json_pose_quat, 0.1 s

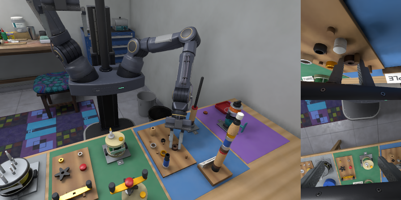R 364 -150 441, 0 0 -100, 0 100 0, 110. L 650 201 26, 56 -32 -77, 50 87 0, 27. Base. Camera 1049 -100 583, -77 32 -56, 35 93 6
{"right": {"position": [0.364, -0.150, 0.441], "rotation": [0.001, 0.000, -1.000, 0.001], "gripper": 0.110}, "left": {"position": [0.650, 0.201, 0.026], "rotation": [0.330, 0.241, 0.908, -0.088], "gripper": 0.027}, "base": [0.000, 0.000, 0.000]}

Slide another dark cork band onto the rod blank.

{"left": {"position": [0.649, 0.202, 0.057], "rotation": [0.332, 0.234, 0.910, -0.084], "gripper": 0.001}}
